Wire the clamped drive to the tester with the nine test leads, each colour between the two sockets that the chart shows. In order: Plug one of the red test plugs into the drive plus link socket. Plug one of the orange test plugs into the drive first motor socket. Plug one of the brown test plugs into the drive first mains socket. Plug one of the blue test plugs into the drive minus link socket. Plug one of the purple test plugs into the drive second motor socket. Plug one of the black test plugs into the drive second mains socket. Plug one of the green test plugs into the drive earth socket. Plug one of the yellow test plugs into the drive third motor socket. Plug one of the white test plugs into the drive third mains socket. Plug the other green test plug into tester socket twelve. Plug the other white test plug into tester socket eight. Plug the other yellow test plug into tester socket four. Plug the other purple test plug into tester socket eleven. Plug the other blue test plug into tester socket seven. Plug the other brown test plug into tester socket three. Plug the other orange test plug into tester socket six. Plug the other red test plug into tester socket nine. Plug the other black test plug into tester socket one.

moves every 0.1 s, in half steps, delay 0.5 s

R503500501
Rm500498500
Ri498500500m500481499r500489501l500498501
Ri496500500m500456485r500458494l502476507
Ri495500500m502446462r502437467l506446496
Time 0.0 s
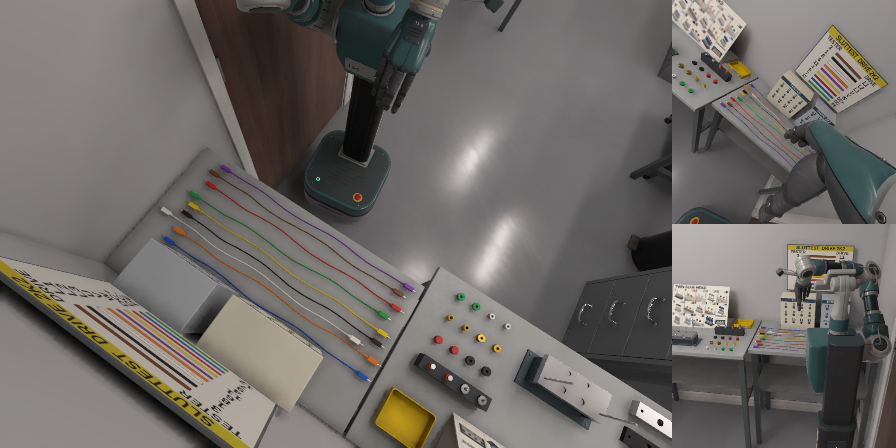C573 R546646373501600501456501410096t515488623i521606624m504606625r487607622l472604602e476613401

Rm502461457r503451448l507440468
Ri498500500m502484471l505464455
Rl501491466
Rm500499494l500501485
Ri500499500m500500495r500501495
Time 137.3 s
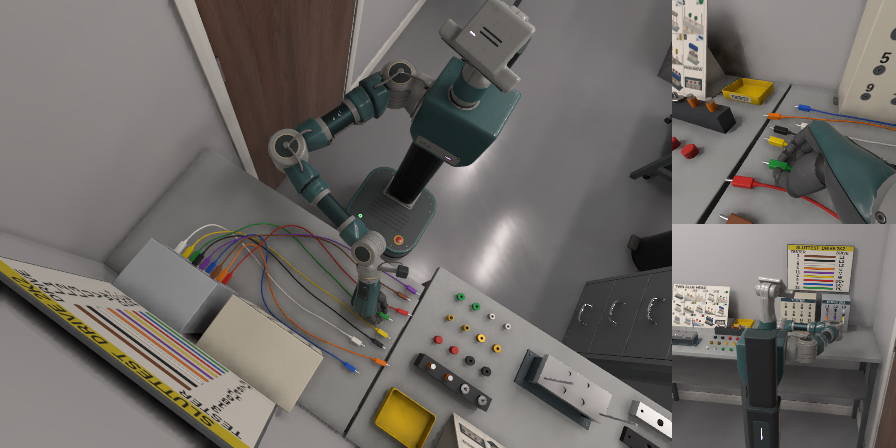C573 R549745262550581470448500415000t516536623i516558625m507544564r490541557l479541552e485699363

R439464520503542500500
R428470524503548500500e484482524
R425474524503552497500t502513496i502487495e487482521
R425478527503552497500t502515495i502485494
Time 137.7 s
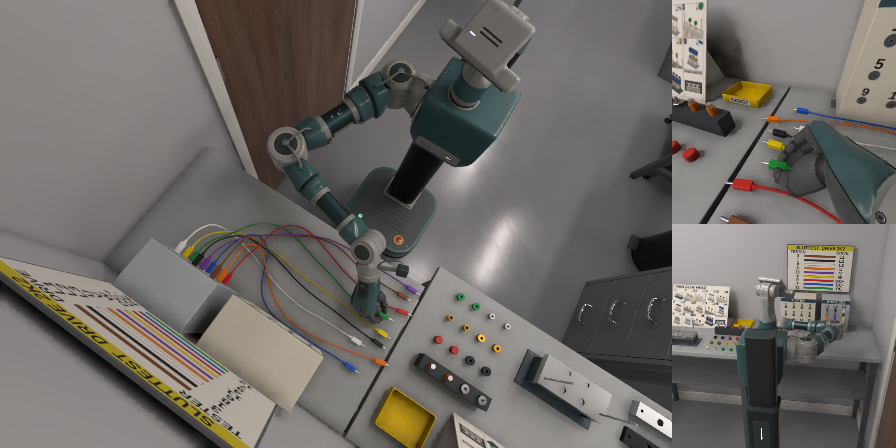C573 R547741262550581469446500416001t516536623i516558625m507545563r490542556l478542551e484697363

R424480528503552500500t502518493i502482492
R424484528503552500500t502520492i503480491
R422486530504554498500t503523490i505478489
R422488530504554498500t503524490i505477489
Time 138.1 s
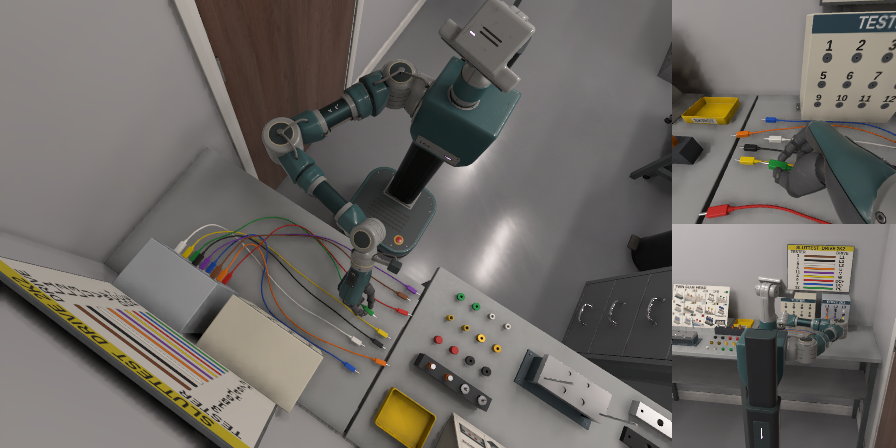C573 R534733266540581456424502435001t516536623i516558625m507545563r490542556l478542551e481694368

R424490528504552498500
R424490528503552497500
R425492527501554499500
R425494521503552500500
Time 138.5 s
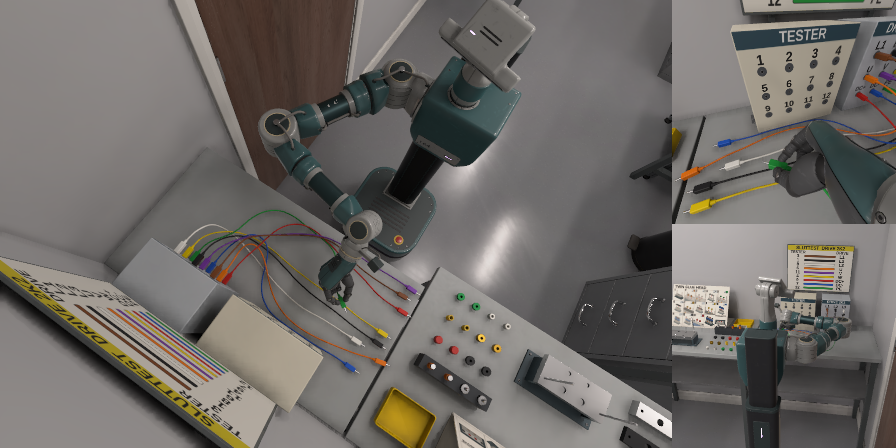C573 R516729271522581445405504468000t516536623i516558624m507545563r490542556l478542551e479691371

R429500514504550498500e508484483
R435506501504548498500t503521491i504480491r499501500e511478475
R443512492503542500500t502518493i503483493
R455518484501532499500t502515495i503486495m500501499
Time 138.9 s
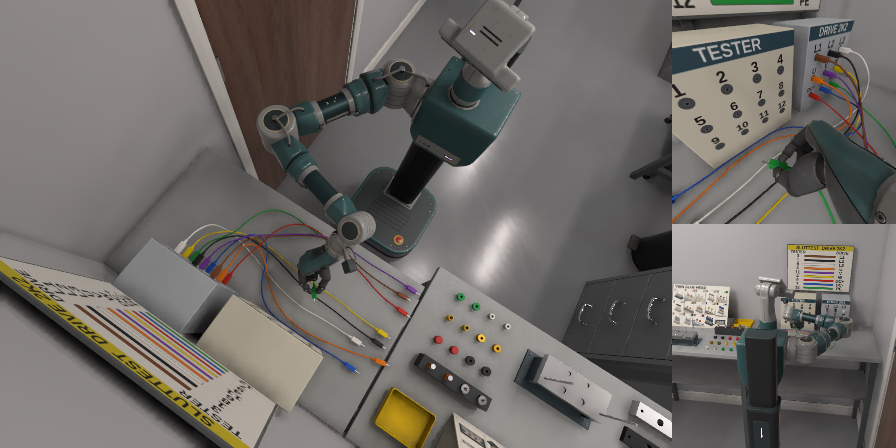C573 R499727278502582443400507506000t516536623i516557624m507545563r490542556l478542551e478690373

R468520482501522499500t501509497i502491497
R482512484
R494506489499504501500
R500502494
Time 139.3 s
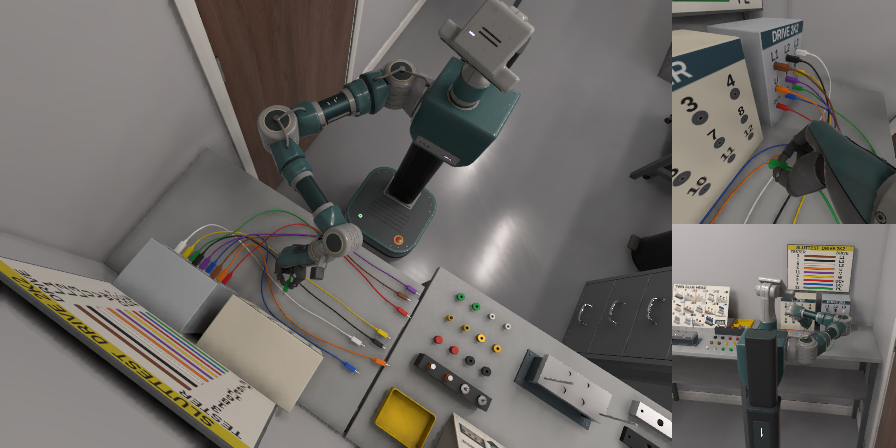C573 R482727281482583447410507543000t516536623i516558624m507545563r490543556l478542551e480687370

hold
hold
hold
R500498500
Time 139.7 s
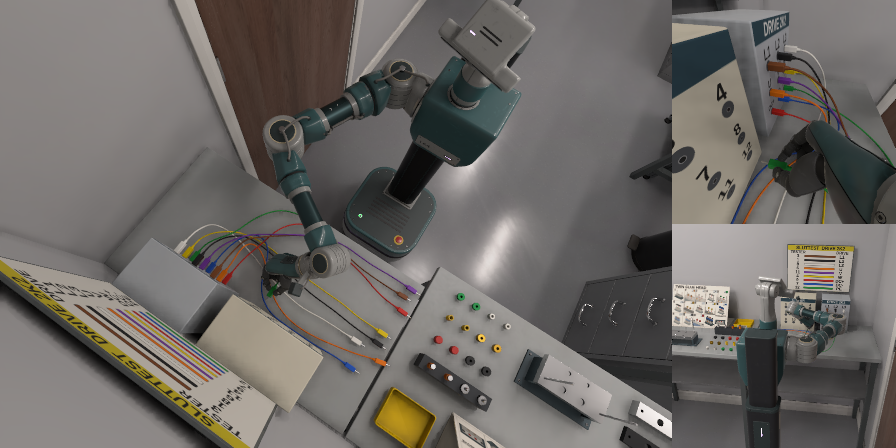C573 R474731278474584452419507558001t516536624i517558625m507546562r490543556l478542551e483688364

R497498497
R493498493
R491498489500498503500
R489498488
R492498488
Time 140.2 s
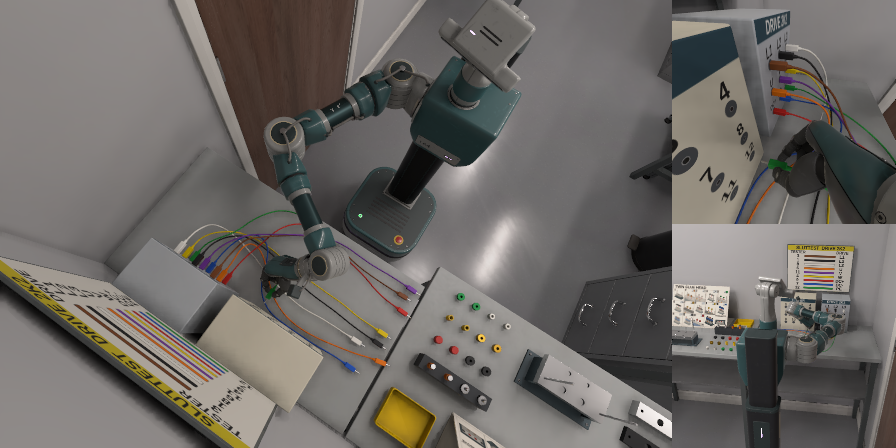C573 R473731277473583452419507558001t516536623i517558625m507546562r490543556l478542551e483688364

R495498490
R498498490
R498498493
hold
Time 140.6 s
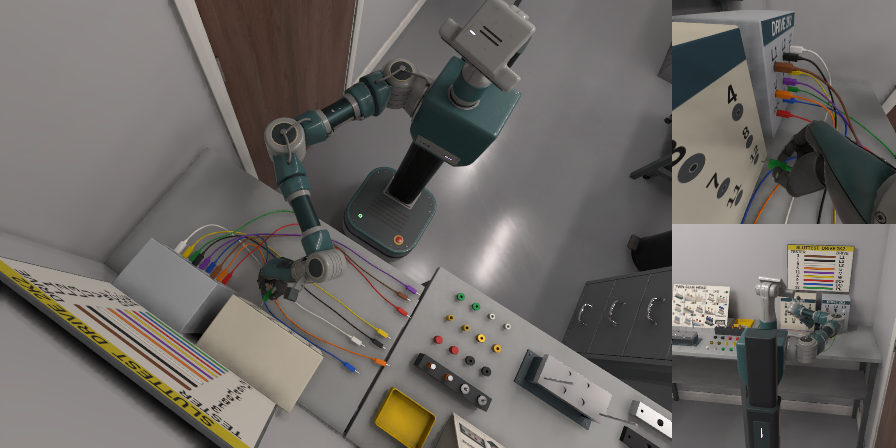C573 R471731275472583452419506558001t516536623i517558625m507546562r490543556l478542551e484688363

R500500497t502512496i501487495
Rt503515495i502484494
Rt503518493i503482492
Rt504520492i504480491
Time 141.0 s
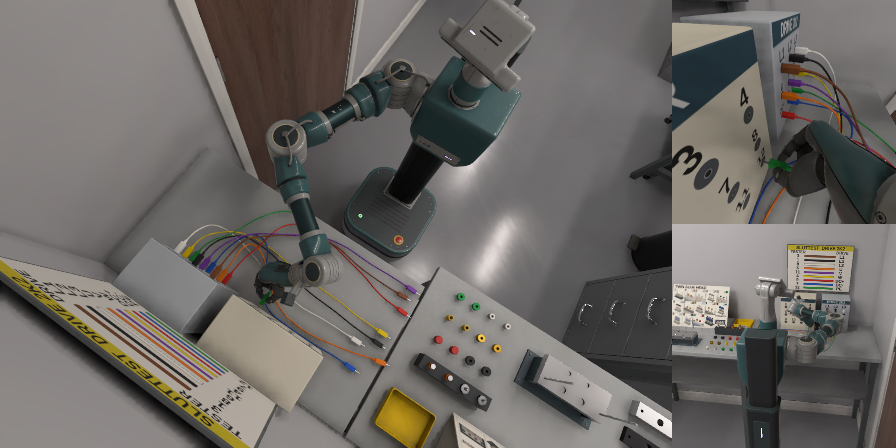C573 R469731273472583452418506558001t516536623i517558625m507546562r490543556l478542551e485688361

Rt504527488i505474487m500499501
R501500499t506534482i506467480
R503498494t505535481i504465479
R501498493t506533483i506468482
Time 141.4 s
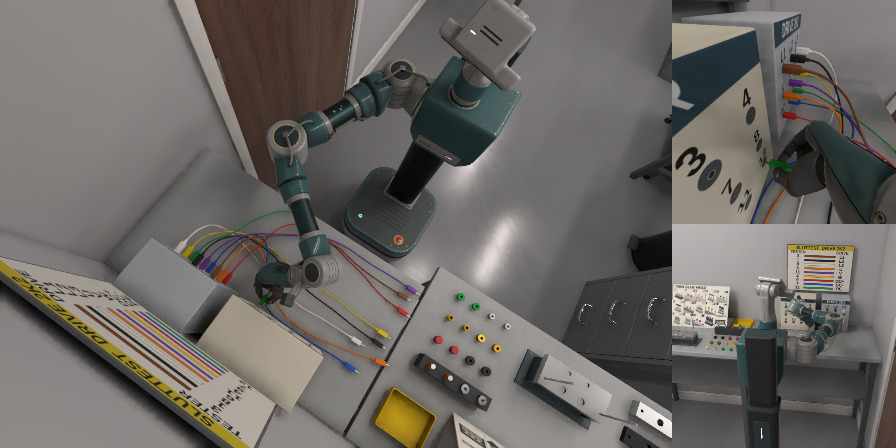C573 R469731272472583452418506558001t516536623i516558625m507546562r490543556l478542551e485688361

R498498490t506534482i507467481
R497500489t506536480i508465479
R495500488
R494500486
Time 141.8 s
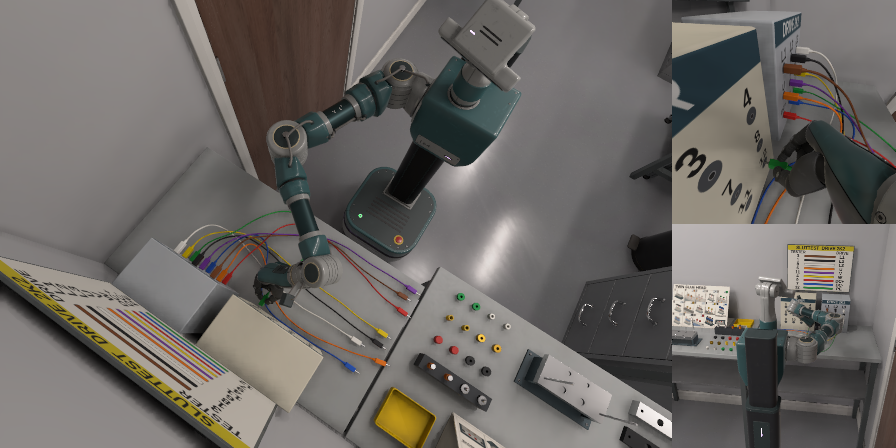C573 R469731272472583452418506558000t516537623i517557624m507545563r490543556l478542551e485688361

R493502483
hold
R497500489t506535481
hold
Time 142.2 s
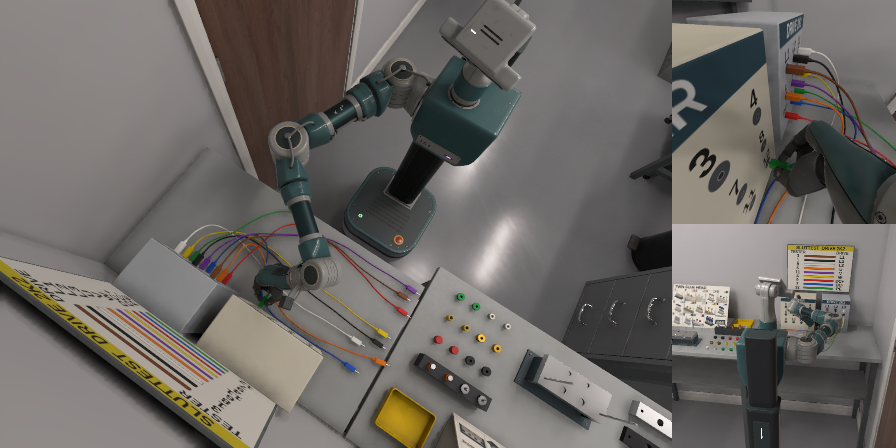C573 R468731271472583452419506558000t515537623i516558624m507545563r490543556l478542551e486688360

R497500492
R498500496
R500500503
R505500507
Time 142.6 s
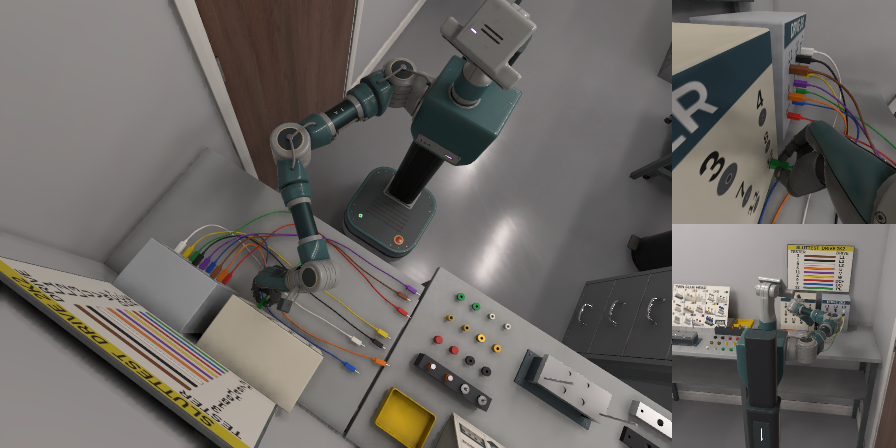C573 R468731270472583452419506558000t514538623i516558624m507545563r490543556l478542551e487688359

R506500508
R506498508
Rt505533483i506468482m500501499
R506498505t505536480i507465480
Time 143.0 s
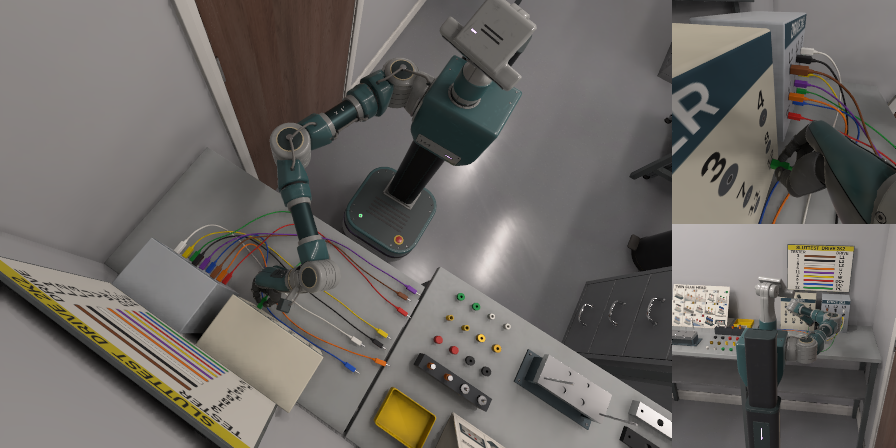C573 R468731270472583452419506558000t513538623i516558624m507545563r490543556l478542551e487688359

hold
Rt504528487i505472486
Rt501510497i501490497
Rt500499500i500501500
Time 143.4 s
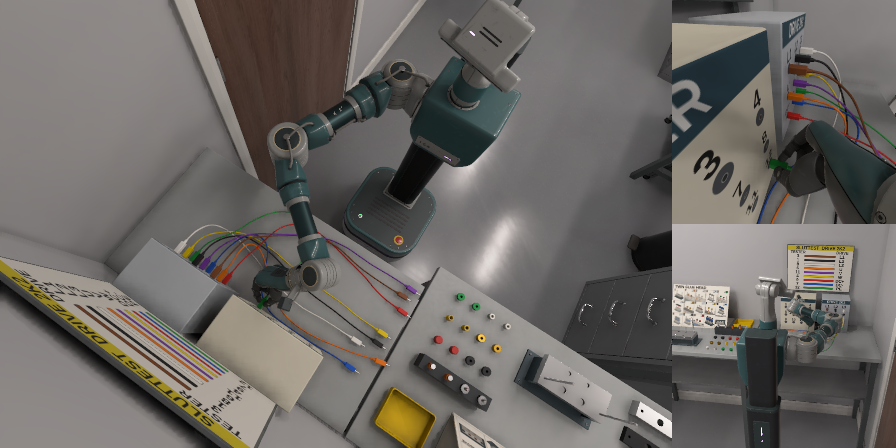C573 R468731270472583452418506557000t515537623i516558624m507545563r490543556l478542551e486688360

Rt500499500
Rt499499499i500502499
Rt499499499i500502499
Rt499499500i500503500
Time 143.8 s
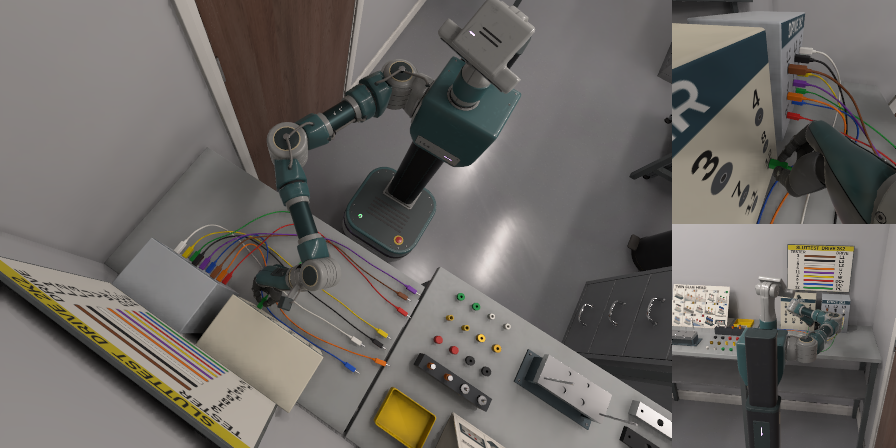C573 R468731271472583452418506558000t515537623i516558625m507546562r490543556l478542551e485688360

Rt500499500i500501501
Ri500499500
R506492503
R509484508500498500500t500498500i499500500m500499504r500499502l500499501
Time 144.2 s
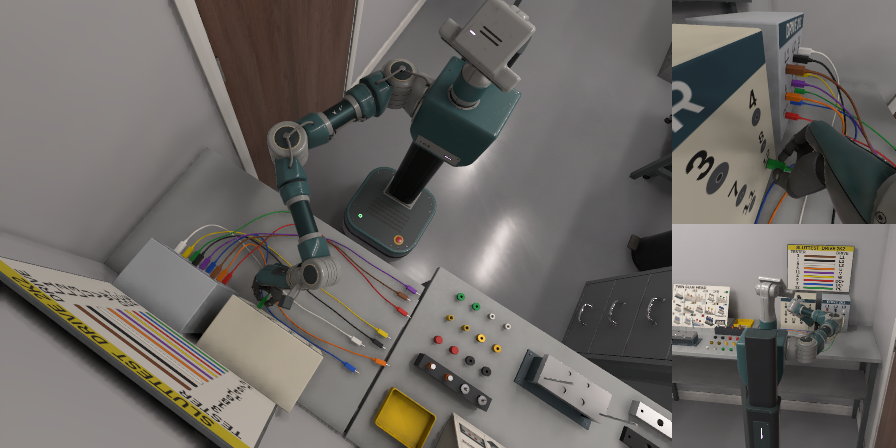C573 R468731271472583452418506558004t515534623i516560624m507546562r490543556l478542551e485688360

R518474516500492500500t500497501i499502501m500499506r500498506l501498505
R528470523499484501500m500499503
R544474523499472501500m500498504e478464539
R553482518499462501500i500501500m499498504r500500502l500500502
R561490507499454501500m499499504r500500502
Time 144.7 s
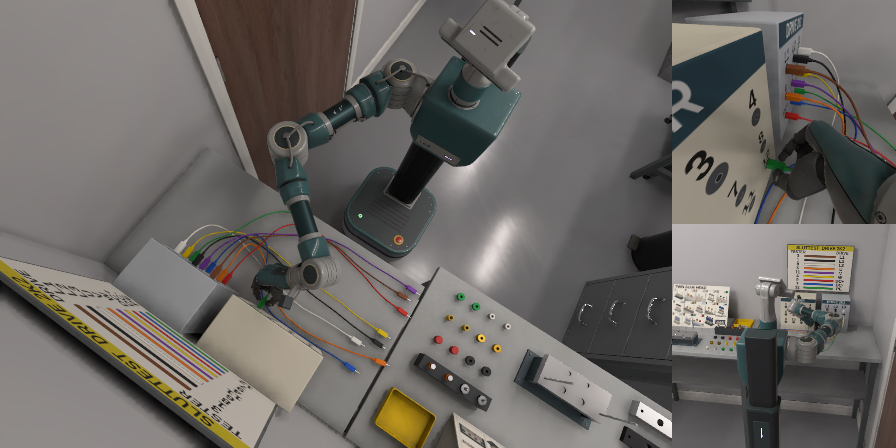C573 R468731271472583452418506558006t515533623i516561624m507546562r490543556l478542551e485688360

R565500491499450501500r500500502l500500502
R567504479497448503500m500500502r500500502
R565504472497448503500m500500502l500500502
R566504468499448501500r500500501
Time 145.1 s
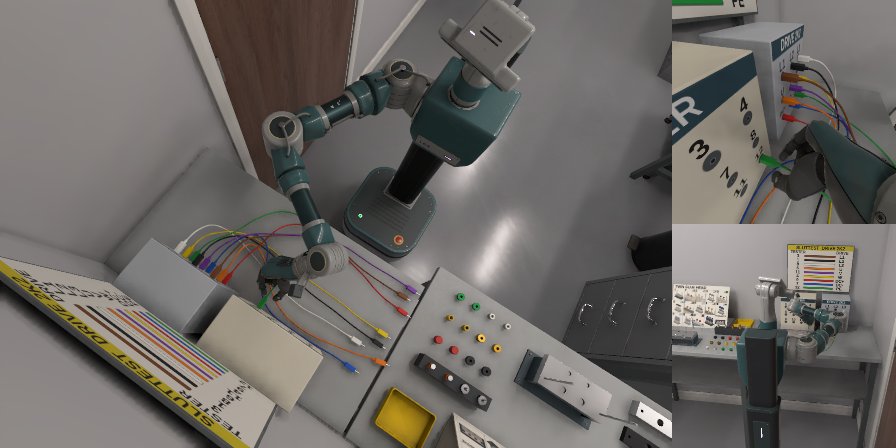C573 R474725275478583448412506547009t515530624i516563625m507544567r490541562l479539556e482683366

R566504465499450501500m500501502r500499501l501500501
R565508464497450503500
R563510463496448502500r500499501
R562514464497448500500
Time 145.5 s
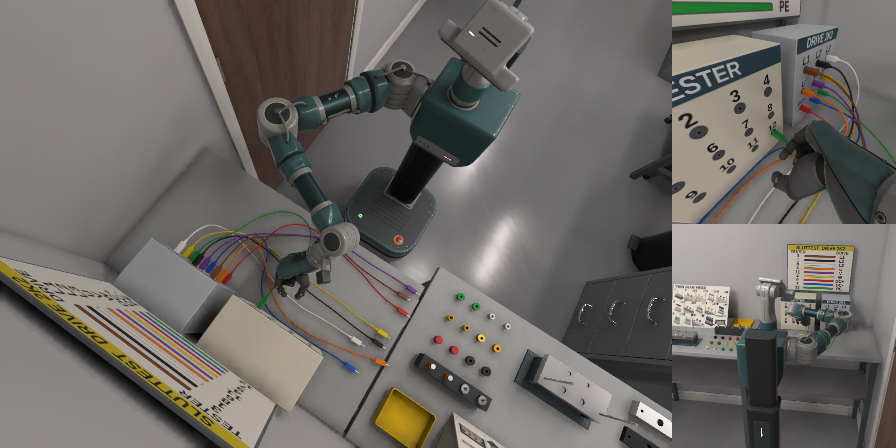C573 R488725273497582442401505513009t515530624i516564625m506542571r490541564l478539558e479682372

R559516464499448501500
R559522464497448503500
R556528464496450502500
R551532468497454500500
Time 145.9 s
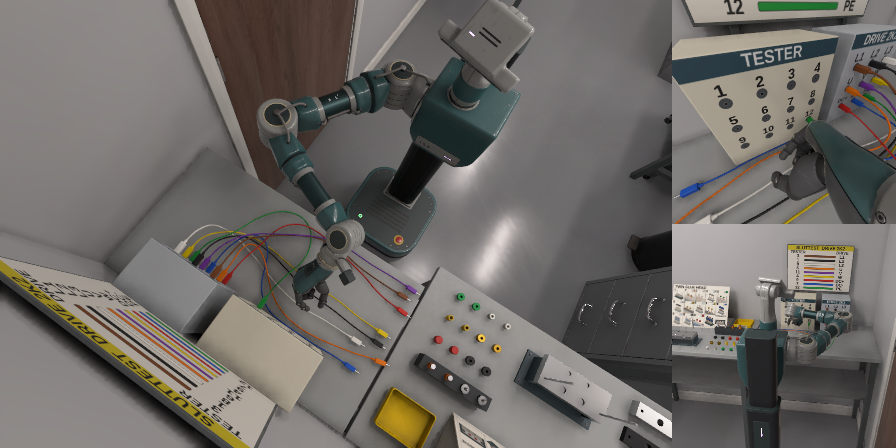C573 R502726266517581444403504476009t515530624i516564625m506543573r490540566l479539559e479683372

R544530469497458500500
R531524477499468501500e512502478
R520516486499480501500
R510506495
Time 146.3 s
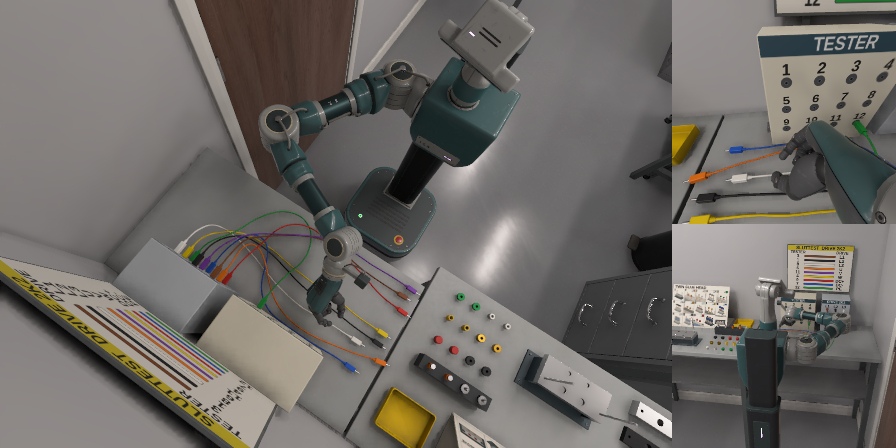C573 R515730258536581454420502440009t515530624i516564625m506543574r490540566l479539559e480686369

R504502501500498500500
hold
hold
R505504494
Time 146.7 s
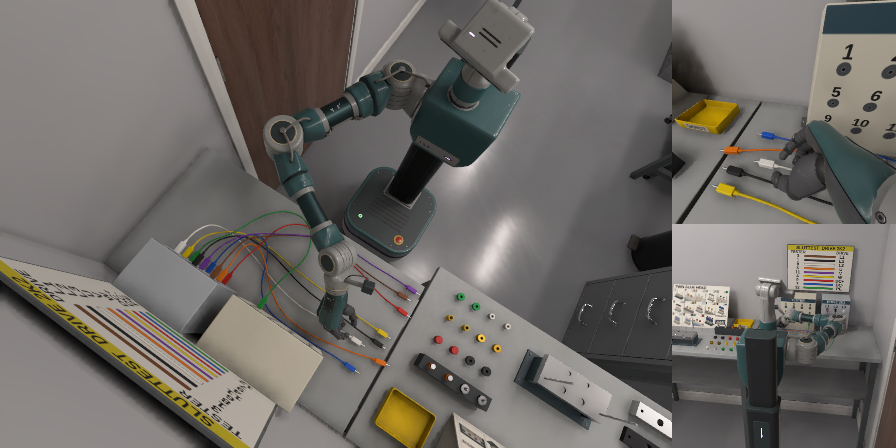C573 R525737252548581466441501419009t515530624i516564625m506543574r490540566l479539559e483688365

R508508488
R512514481500498500500
R514518475500496500500
R513520477
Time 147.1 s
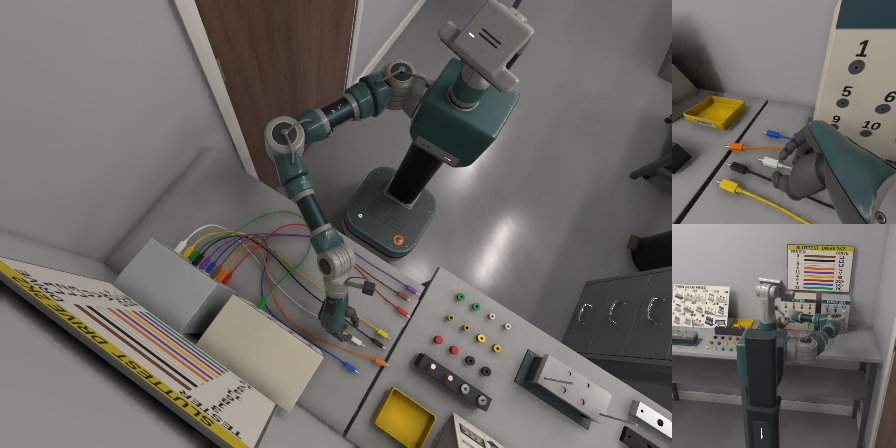C573 R526737252549581468445500417009t515530624i516564625m506543574r490540566l479539559e483688364

R510520482
R508520491
R505518497
R503512500
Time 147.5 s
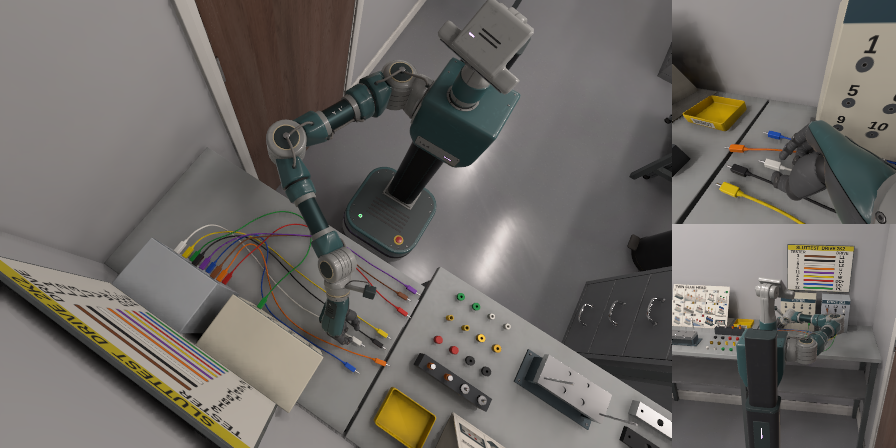C573 R527739249549581468445500416009t515530624i516564625m506543574r490540566l479539559e484689362

R501508501
Ri499500500
hold
hold
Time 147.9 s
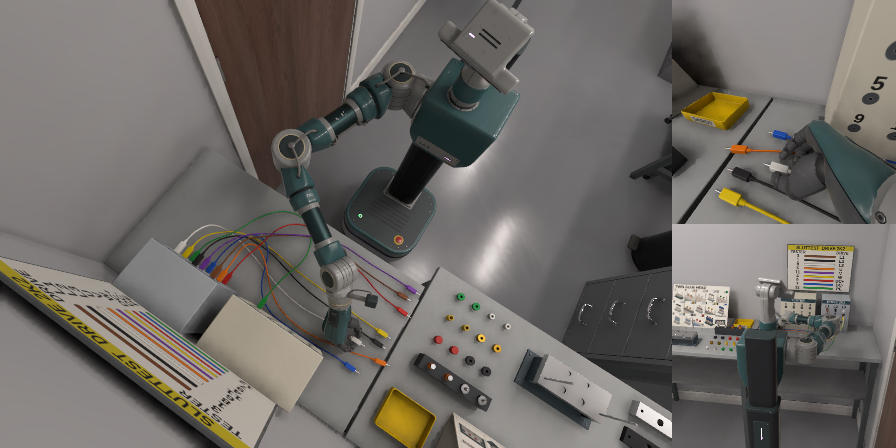C573 R529744245550581469446501416009t515530624i516564625m506543574r490540566l479539559e487692358

R503504503t499504500i500495500
R503500503
Rt499504500i500494500
Rt499504500i500494500
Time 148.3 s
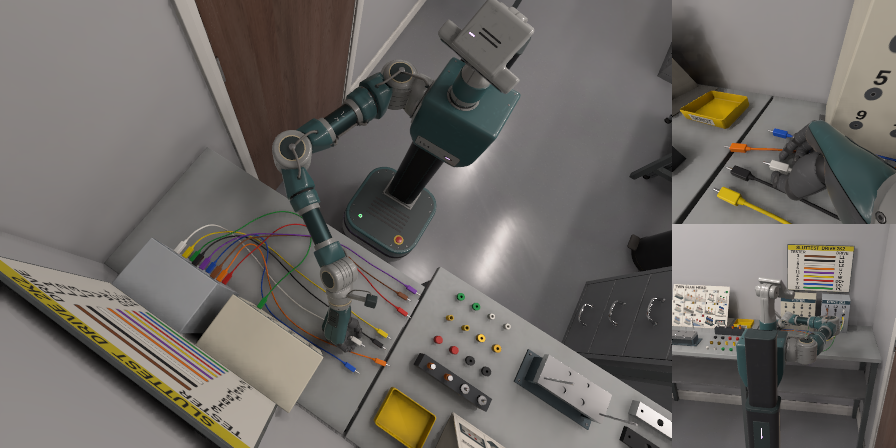C573 R529745245550581468446500416009t516530624i515564625m506543574r490540566l479539559e487693358

Rt499504500i501494500
Rt500504499i501494498
Rt501515494i503484493m500500498r500501498l500500498
R504500501t502525489i505476488m500500497r500500497
R504492501t502528488i505474487m500500497r500500497l501500497
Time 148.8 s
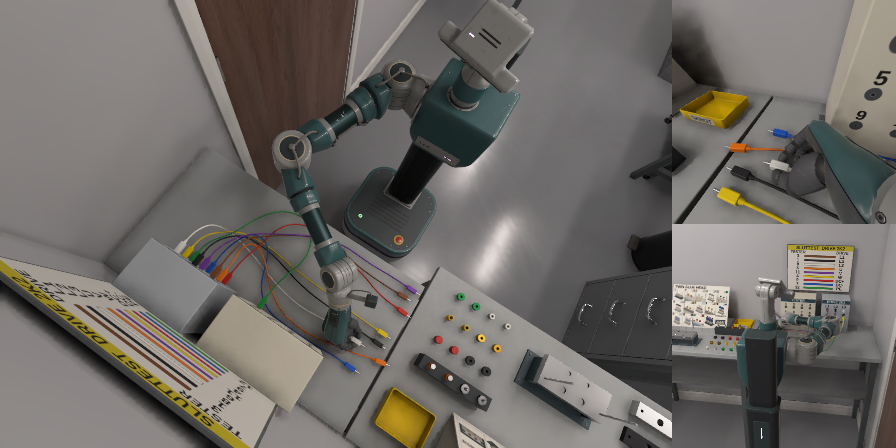C573 R529745245550581468446500416003t516533624i516559626m506543574r490540566l479539559e487693358

R500482503t501520492i503482492m500500497r500500497
R493466507500508500500t501512496i502489496m500500497r500500497l501501498
R484454515500518500500m500500497r500500497l500500498
R472446526500530500500m500500497r500500497l500500498
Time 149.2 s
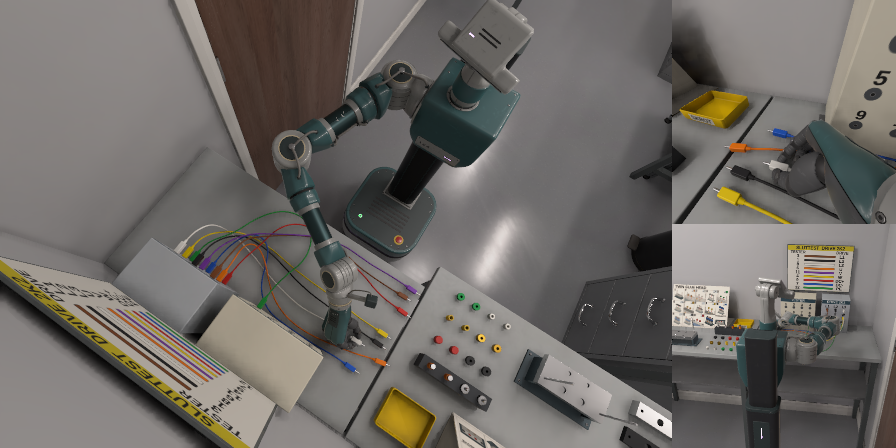C573 R529745245550581469446500416000t516534624i516556625m506543573r490540565l479539558e487693358

R461444535501540499500t501513496i502487495m500500497r500501497l500500498
R453446541503546497500m500500497r500501497l500501498
R450454544503550497500t502516494i503484493m500500497l500501498
R449460545504552498500t502519493i503482492r500501498
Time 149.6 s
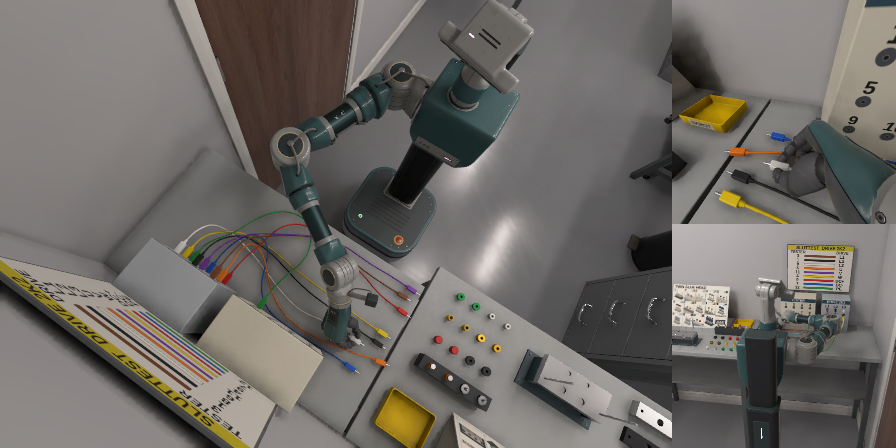C573 R528740246549581467443500418000t515535624i516557625m506543569r490540561l479540555e487691359

R446462545503552500500t503522491i504479491m500501498l500501499
R444466547503552500500t503524490i505477489r500501499
R443470551503552497500t503527489i505474488m500501499r500502499
R443472551503552497500t503526489
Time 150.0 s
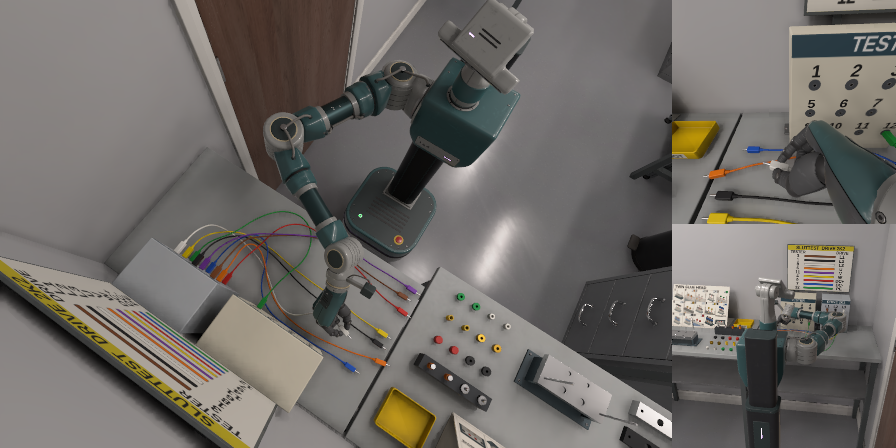C573 R518728253538580454421502439001t515535624i516557625m506544565r490541558l478540552e483685365

R443474551504552498500
R443476548504552498500i505474487e499476507
R441478544504552498500
R443482537504552498500
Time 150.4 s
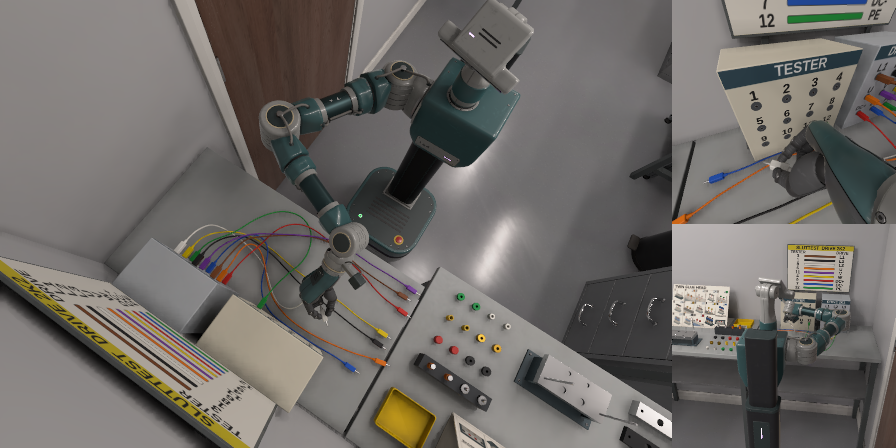C573 R505720263519581444404504473000t516535624i516557625m506545563r490542556l478542551e480681369

R442492529504552498500
R445500513503548497500
R449508500503542497500t503523490i504477489
R460514488503532500500t503520492i504480491
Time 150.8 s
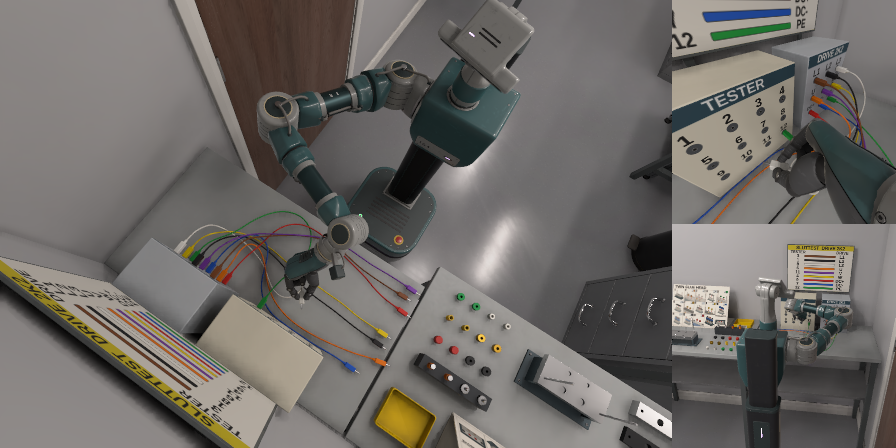C573 R491715273498581442401506511000t516535624i516556625m507545563r490543556l478542551e479677372

R471518482501522501500t502512496i502488495
R483514482500510500500i502489496
R492506490500504500500t501511497
R497500497
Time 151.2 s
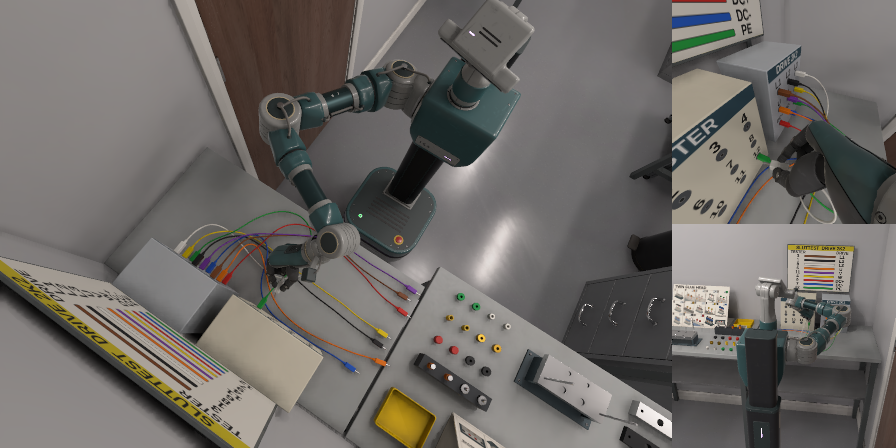C573 R478714279479582447411507546000t516535624i516556625m507545563r490543556l478542551e481675370

hold
hold
hold
R501498499500498500500
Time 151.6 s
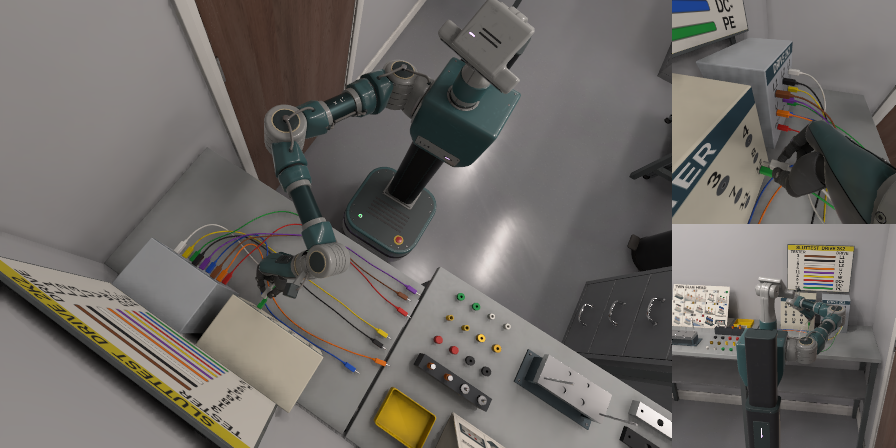C573 R471717275473583451419507558001t516535624i516557625m507545563r490543556l478542551e484676364

R498498496500496500500
R495498493500494500500
R495498490
R494498489499498501500
R497498489
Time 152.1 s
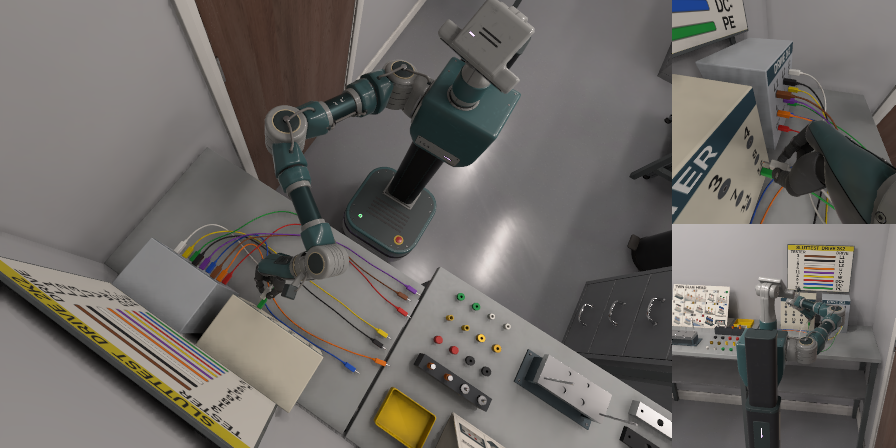C573 R471717275472583452419507558002t516535624i516557625m507545563r490543556l478542551e484677363

R498500493
R501500496
Rt502515495i503485495
Rt502518493i503483493
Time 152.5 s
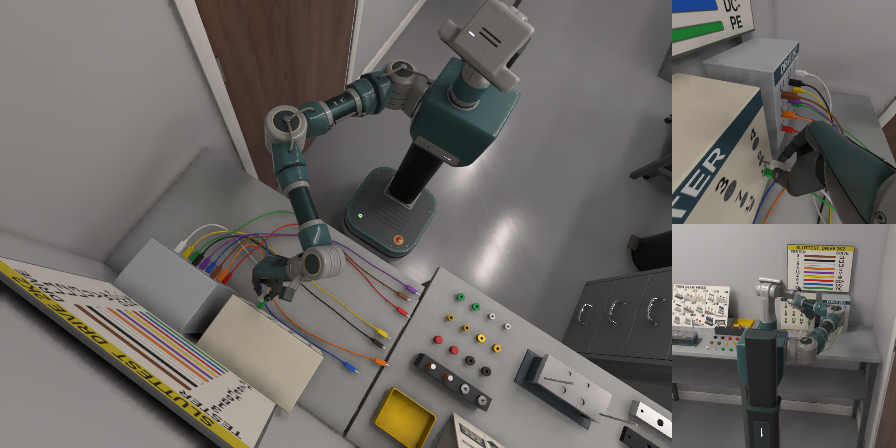C573 R469717273474583451417507555002t516535624i516557625m507545563r490543556l478542551e484677363

Rt502520492i503480491
Rt503522491i504477489
R501498499t503525489i505475488
Rt504530486i506470484
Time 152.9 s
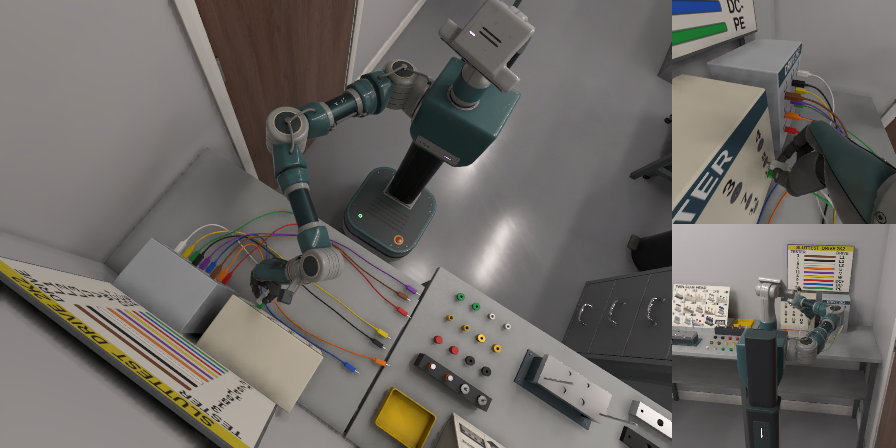C573 R469717272474583450417507555001t516535624i516557625m507545563r490543556l478542551e485677362

R501500496t505536481i508464479
R500500494t505537480i508463477
R500500492
R498500490
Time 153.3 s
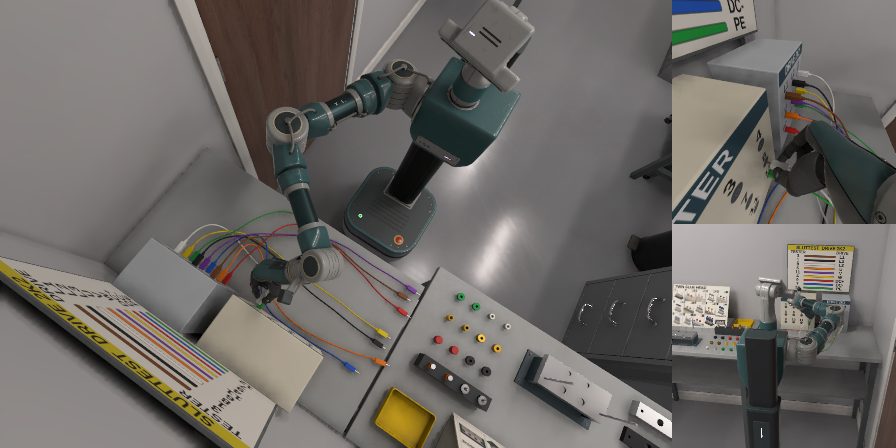C573 R469717272474583450417507555000t516536624i516557625m507545563r490543556l478542551e485677362

R498500487
R496500486
R496502486
R495502485
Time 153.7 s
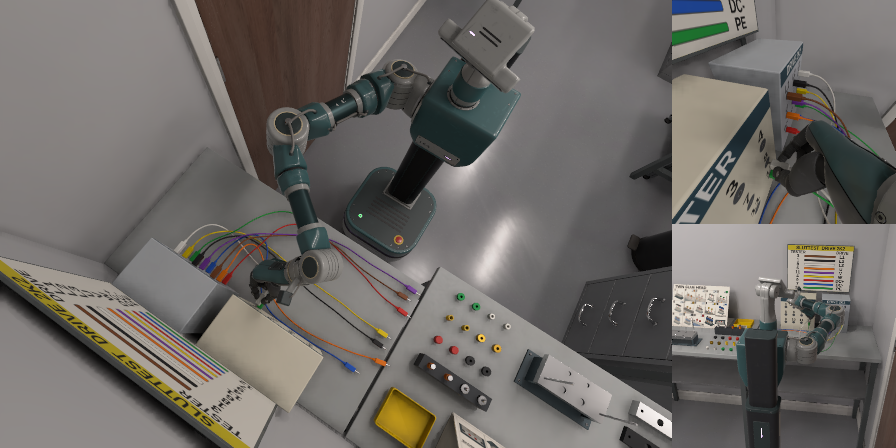C573 R468717271474583451417507555000t516537624i516557625m507545563r490543556l478542551e485677362

R498500487
R497500489
hold
R498500490
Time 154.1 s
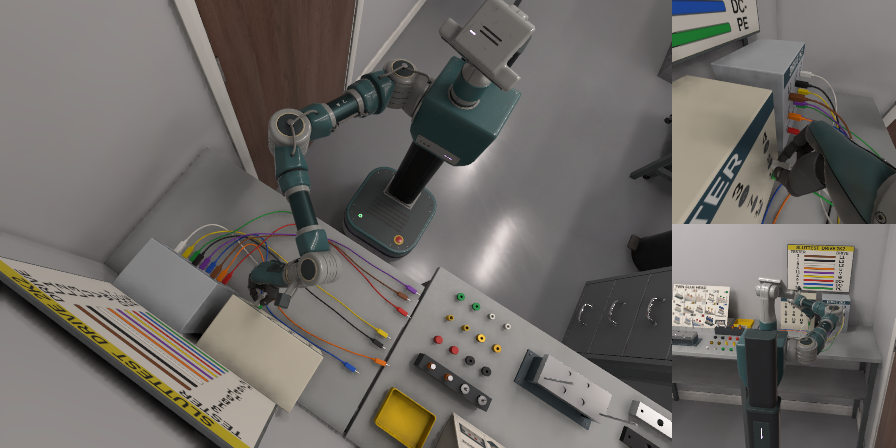C573 R467717270474583451417507556000t515537623i516557625m507545563r490543556l478542551e486677360

R501500496
R501500501t509535480
R506500505
R507498507
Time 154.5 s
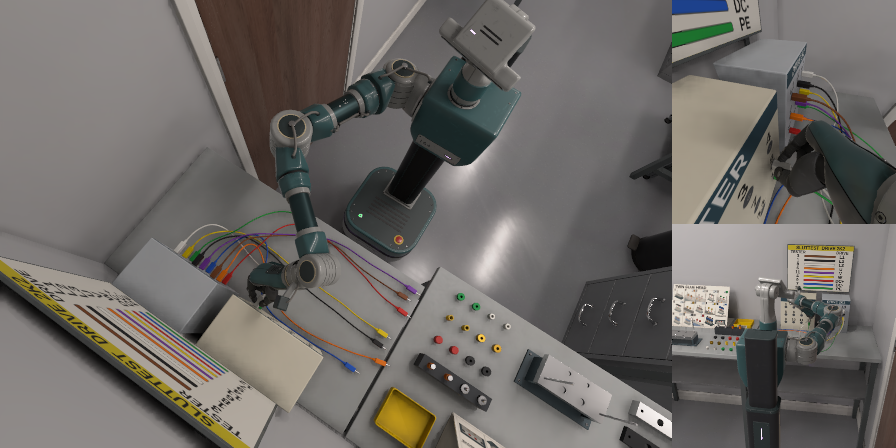C573 R467717269474583451417507556000t514537623i516557625m507545563r490543556l478542551e487677359

R507498507
Rt505532483i507464479
Rt504526488i506470485
Rt504530485i507467481
